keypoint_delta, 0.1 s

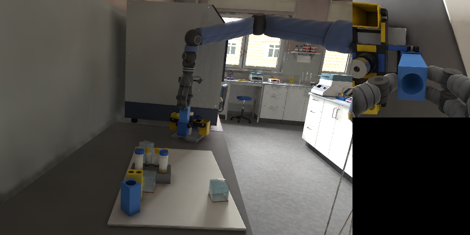R 67 254 1349, -1 100 -1, -42 -1 -91, 33, tips 0 -27 176, 15 28 178, -15 28 177. Base. Camera 463, 2 24 97, 100 -7 0

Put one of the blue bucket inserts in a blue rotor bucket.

R500504500494499486506500513t500514495i500489497m500489497 B500500500
